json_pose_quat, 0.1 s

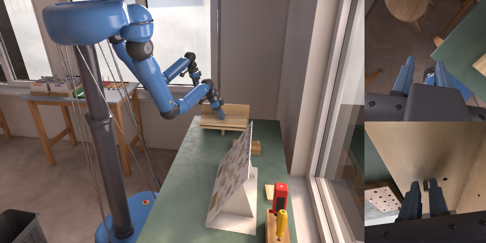R 575 -84 923, 34 -19 -92, 60 80 6, 17. L 592 261 1003, 21 2 -98, -17 -98 -5, 36. Base. Camera -235 -1308 1648, 36 81 -46, 90 -43 -6
{"right": {"position": [0.575, -0.084, 0.923], "rotation": [0.198, 0.313, 0.928, -0.037], "gripper": 0.017}, "left": {"position": [0.592, 0.261, 1.003], "rotation": [0.018, -0.991, 0.086, -0.104], "gripper": 0.036}, "base": [0.000, 0.000, 0.000]}

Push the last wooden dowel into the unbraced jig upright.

{"right": {"position": [0.575, -0.085, 0.937], "rotation": [0.198, 0.313, 0.928, -0.036]}}
